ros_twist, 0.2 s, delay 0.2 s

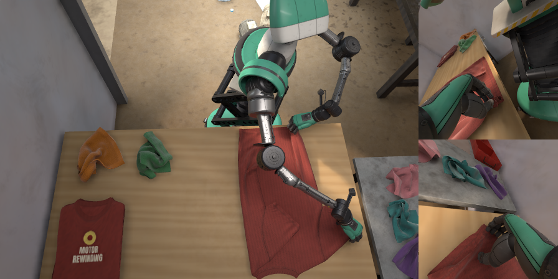R 621 -512 818, 0 1 -100, 99 -15 0, 52, tips 15 13 125, 21 80 126, 4 81 125, -13 81 122, -27 83 109. L 253 -159 851, -5 -3 -100, 86 50 -6, 0, tips 16 -44 122, 21 -58 125, 4 -56 125, -12 -52 122, -27 -54 109. Base. Camera 153 -925 2176, -17 36 -92, 90 43 0

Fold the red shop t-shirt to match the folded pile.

right_twist: {linear: {x: 0.003, y: 0.000, z: -0.019}, angular: {x: 0.00, y: 0.00, z: 0.00}}
right_gripper: {position: 0.053}
right_thumb: {thumb_x: 0.000, thumb_y: 0.000, thumb_z: 0.000}
right_index: {index_x: 0.000, index_y: 0.005, index_z: 0.000}
right_middle: {middle_x: 0.000, middle_y: 0.000, middle_z: 0.000}
right_ring: {ring_x: 0.000, ring_y: 0.000, ring_z: 0.000}
right_little: {little_x: 0.000, little_y: 0.000, little_z: 0.000}
left_twist: {linear: {x: 0.000, y: 0.000, z: 0.000}, angular: {x: 0.00, y: 0.00, z: 0.00}}
left_gripper: {position: 0.000}
left_thumb: {thumb_x: 0.000, thumb_y: 0.000, thumb_z: 0.000}
left_index: {index_x: 0.000, index_y: 0.000, index_z: 0.000}
left_middle: {middle_x: 0.000, middle_y: 0.000, middle_z: 0.000}
left_ring: {ring_x: 0.000, ring_y: 0.000, ring_z: 0.000}
left_little: {little_x: 0.000, little_y: 0.000, little_z: 0.000}
cmd_vel: {linear: {x: 0.000, y: 0.000}, angular: {z: 0.00}}
